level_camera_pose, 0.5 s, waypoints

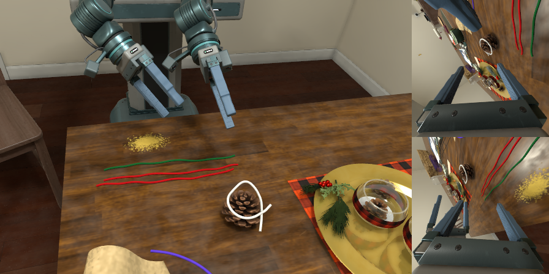R -44 415 559, 69 61 -39, -38 77 52, 80. L 78 390 502, 35 50 -79, 12 82 57, 80. Camera 542, 5 66 75, 100 -8 0
R489604390569561461462577552080 L520597376535550421512582557080

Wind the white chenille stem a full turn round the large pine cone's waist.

done
